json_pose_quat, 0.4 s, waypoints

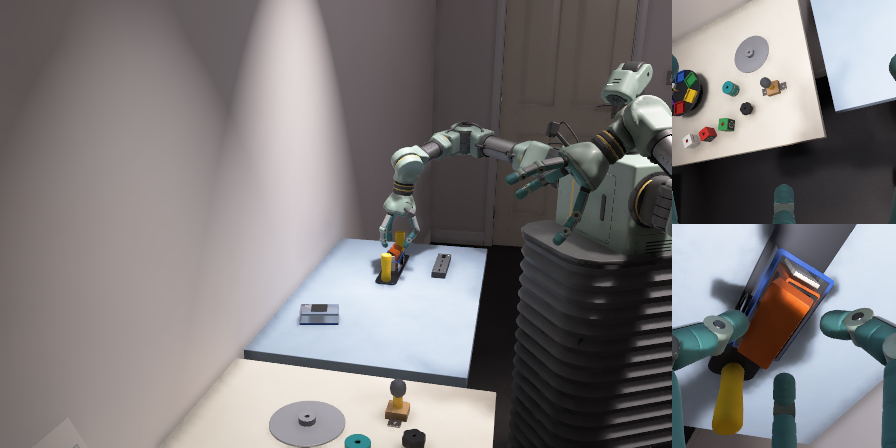R 442 -433 890, 14 -4 -99, 86 -48 15, 56, tips 0 -36 146, 31 19 146, -31 18 146. L 412 245 1177, 74 -23 -63, -31 -95 -2, 142, tips 0 82 147, 71 -41 147, -71 -41 147. Base. Camera 1033 1256 1483, -23 -93 -29, -97 24 -1
{"right": {"position": [0.442, -0.433, 0.890], "rotation": [0.054, 0.860, 0.505, 0.052], "gripper": 0.056, "thumb": [0.000, -0.036, 0.146], "index": [0.031, 0.019, 0.146], "middle": [-0.031, 0.018, 0.146]}, "left": {"position": [0.412, 0.245, 1.177], "rotation": [0.059, 0.892, -0.145, 0.424], "gripper": 0.142, "thumb": [0.000, 0.082, 0.147], "index": [0.071, -0.041, 0.147], "middle": [-0.071, -0.041, 0.147]}, "base": [0.000, 0.000, 0.000]}

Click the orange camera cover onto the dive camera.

{"right": {"position": [0.434, -0.432, 0.888], "rotation": [0.150, 0.834, 0.504, 0.166], "index": [0.032, 0.019, 0.146]}, "left": {"position": [0.411, 0.245, 1.177]}}
